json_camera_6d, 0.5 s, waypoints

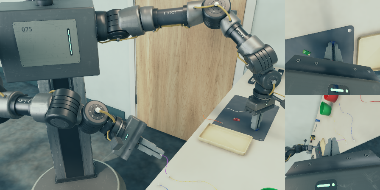R 44 162 794, 85 49 18, -49 87 -4, 2. L 436 118 1099, 0 88 48, -85 25 -46, 6. Camera 645, 0 -88 -48
{"right": {"position": [0.044, 0.162, 0.794], "rotation": [0.173, 0.056, -0.983, -0.494, 0.869, -0.038], "gripper": 0.002}, "left": {"position": [0.436, 0.118, 1.099], "rotation": [0.520, 0.411, -0.749, -0.854, 0.249, -0.456], "gripper": 0.006}}

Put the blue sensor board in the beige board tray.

{"right": {"position": [0.044, 0.163, 0.792], "rotation": [0.163, 0.057, -0.985, -0.497, 0.867, -0.032], "gripper": 0.000}, "left": {"position": [0.421, 0.092, 1.073], "rotation": [0.526, 0.405, -0.748, -0.850, 0.251, -0.462], "gripper": 0.000}}
